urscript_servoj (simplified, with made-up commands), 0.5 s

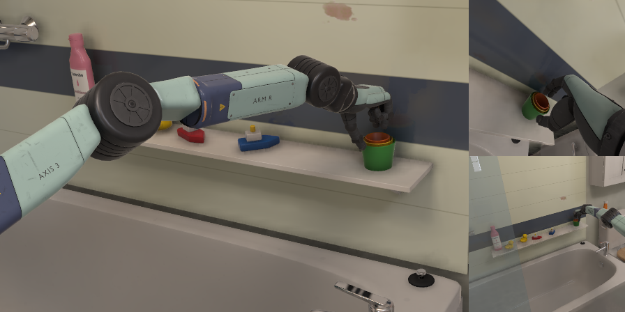R joints 40 80 -32 20 41 25 -13, 676 -654 78, 22 -27 -94, 67 -66 35, 49, tips 15 15 124, 24 78 125, 7 80 125, -10 41 60, -22 41 54. Camera -672 -415 612, 92 2 -38, -2 -100 -9
servoj([0.7009, 1.3958, -0.5589, 0.3571, 0.7093, 0.4433, -0.2238])
rq_move(124)
set_thumb([0.015, 0.015, 0.124])
set_index([0.024, 0.078, 0.125])
set_middle([0.007, 0.080, 0.125])
set_ring([-0.010, 0.041, 0.060])
set_little([-0.022, 0.041, 0.054])

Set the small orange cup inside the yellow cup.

servoj([0.6516, 1.1511, -0.4608, 0.6778, 0.7348, 0.4029, -0.3794])
rq_move(106)
set_thumb([0.015, 0.011, 0.124])
set_index([0.024, 0.083, 0.125])
set_middle([0.006, 0.083, 0.125])
set_ring([-0.010, 0.041, 0.065])
set_little([-0.022, 0.040, 0.059])
